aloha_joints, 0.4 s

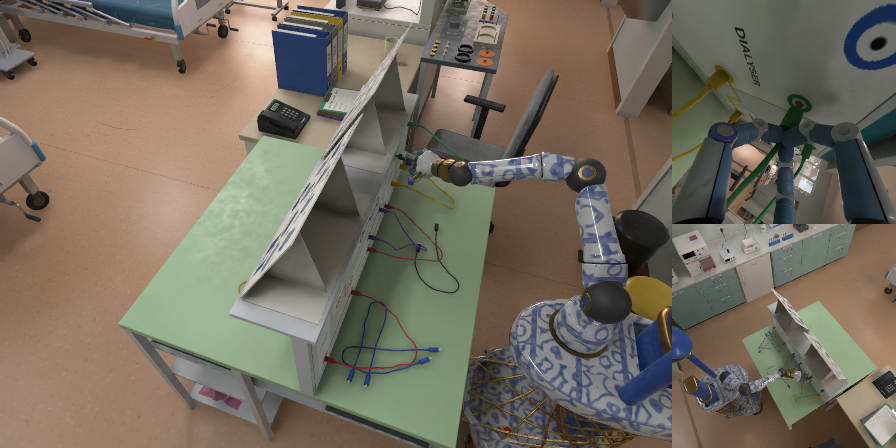R joints -109 -52 -115 92 -128 39 109, 675 -393 231, 73 -55 -40, 14 -44 88, 1, tips 0 -8 133, 5 4 127, -8 7 133. Torso joints 466. Base. Camera 538 766 1185, 22 -62 -75, -95 -33 0
[-1.901, -0.913, -2.003, 1.598, -2.228, 0.673, 1.908, 0.01, 0.000, -0.008, 0.133, 0.005, 0.004, 0.127, -0.008, 0.007, 0.133, 0.466, 0.000, 0.000, 0.000]

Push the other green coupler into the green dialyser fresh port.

[-1.955, -0.947, -2.022, 1.523, -2.208, 0.666, 1.866, 0.00, 0.000, -0.002, 0.129, 0.007, 0.005, 0.129, 0.002, -0.001, 0.128, 0.466, 0.000, 0.000, 0.000]
